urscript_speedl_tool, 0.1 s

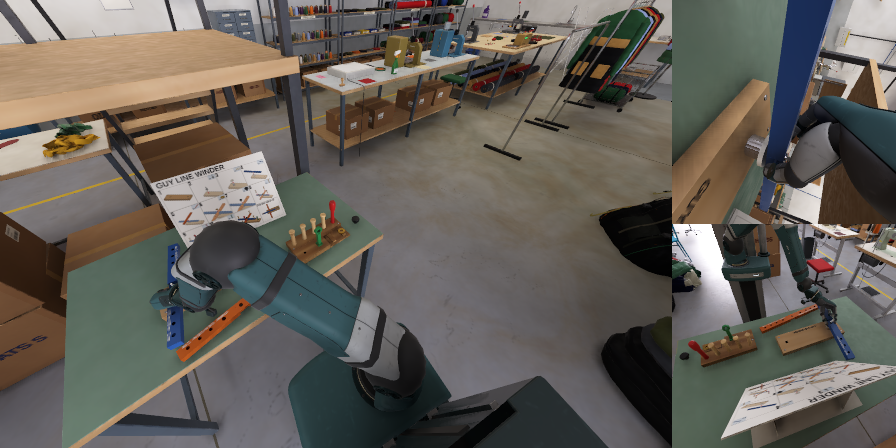R -534 684 352, -40 56 73, -88 0 -48, 18, tips 15 23 124, 15 67 126, 6 45 63. Base. Head -25 47. Camera 753, 0 73 69, 100 0 0

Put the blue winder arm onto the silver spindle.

speedl(in_tool([0.007, 0.001, 0.002, 0.00, 0.00, 0.00]), a=5)
rq_move(247)
set_thumb([0.000, 0.000, 0.000])
set_index([0.000, 0.000, 0.000])
set_middle([0.000, 0.000, 0.000])
set_base([0.000, 0.000, 0.00])
set_head([0.00, 0.00])
